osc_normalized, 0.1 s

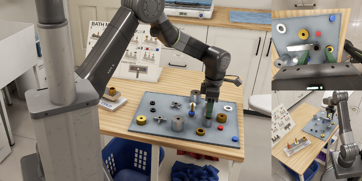R 74 -599 87, 0 0 -100, -78 63 0, 54. Base. Camera -660 67 737, 78 -36 -51, -42 -91 0

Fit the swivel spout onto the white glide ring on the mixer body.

[-0.003, -0.005, -0.001, 0.000, 0.000, 0.000, 0.02, 0.000, 0.000, 0.000]
